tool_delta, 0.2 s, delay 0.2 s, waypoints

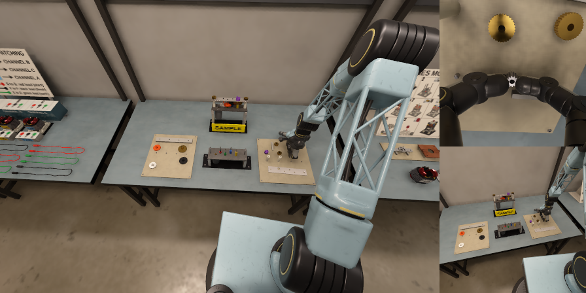R 416 911 598, 0 100 7, -4 -7 100, 6, tips 0 -17 158, 30 124 158, 0 13 160, -30 122 159. Base. Camera 1791, 0 82 57, 100 0 0

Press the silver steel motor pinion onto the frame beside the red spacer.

R530504450500500501494t500504498i500489509m500493496r500489508 B500500500
